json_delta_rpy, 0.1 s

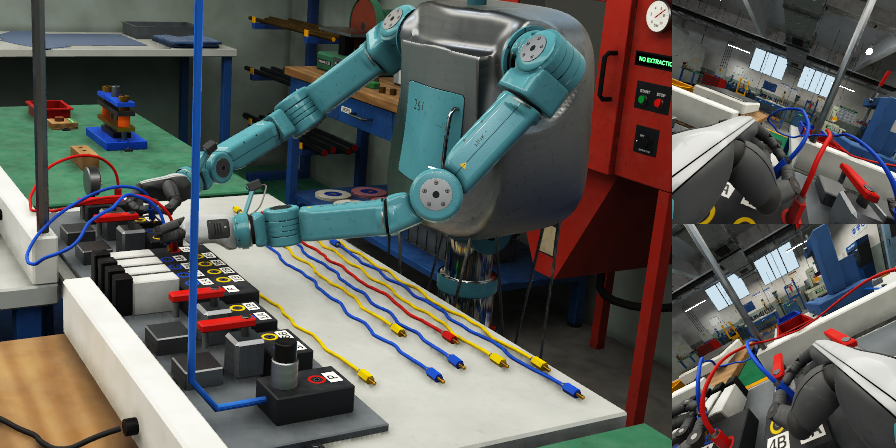R 634 -174 90, 39 85 -36, 91 -42 0, 2, tips 19 34 106, 19 57 106, 6 45 63. L 654 -44 90, 54 -77 -36, -84 -49 -23, 2, tips 19 -35 106, 18 -58 107, 6 -45 63. Base. Camera 1203 1636 633, -46 -85 -28, -89 46 6

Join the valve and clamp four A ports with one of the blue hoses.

{"right": {"position": {"x": 0.5, "y": 0.0, "z": -3.0}, "grip": 0.01}, "left": {"position": {"x": 1.9, "y": 2.0, "z": -3.2}, "rotation": {"roll": 0.8, "pitch": 0.3, "yaw": 0.3}, "grip": 0.00}}
